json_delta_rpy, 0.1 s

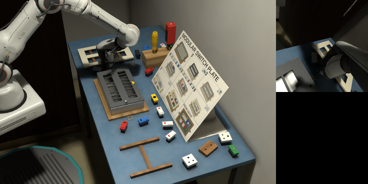R 579 15 24, -2 7 -100, -15 99 7, 0, tips 22 56 177, 23 73 178, 9 62 98, -14 58 88, -30 57 79. Base. Camera -160 -1231 1155, 45 59 -67, 79 -61 -1

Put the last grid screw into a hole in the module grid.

{"arm": {"position": {"x": -0.1, "y": 0.1, "z": -0.8}}}
